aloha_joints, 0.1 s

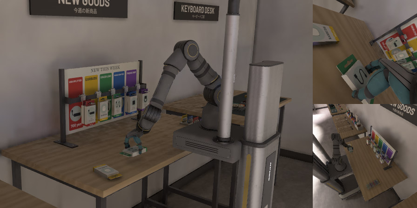R joints -58 34 14 116 -68 50 121, 282 322 58, 0 -17 -98, 100 0 0, 52, tips 13 7 105, 18 72 105, 3 72 105. Torso joints 575. Base. Camera -687 1516 622, 57 -79 -22, -81 -59 3
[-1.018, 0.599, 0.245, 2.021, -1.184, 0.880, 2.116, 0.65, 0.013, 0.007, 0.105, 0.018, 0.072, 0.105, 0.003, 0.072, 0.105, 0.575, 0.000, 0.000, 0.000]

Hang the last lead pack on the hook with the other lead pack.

[-1.011, 0.583, 0.249, 2.024, -1.175, 0.887, 2.088, 0.47, 0.014, 0.022, 0.104, 0.017, 0.063, 0.105, 0.003, 0.066, 0.104, 0.575, 0.000, 0.000, 0.000]
